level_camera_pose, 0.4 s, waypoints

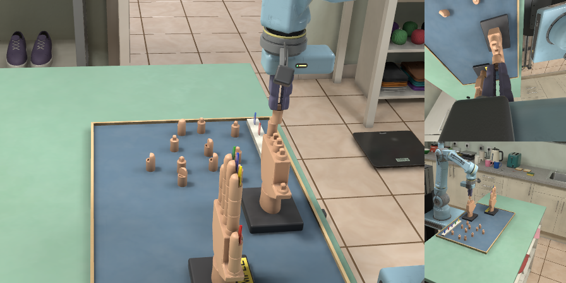R 123 470 926, 0 100 0, 99 0 15, 6. Camera 688, 2 51 86, 100 -5 0
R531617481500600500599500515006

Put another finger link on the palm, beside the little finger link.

R531619481500600499599500513000
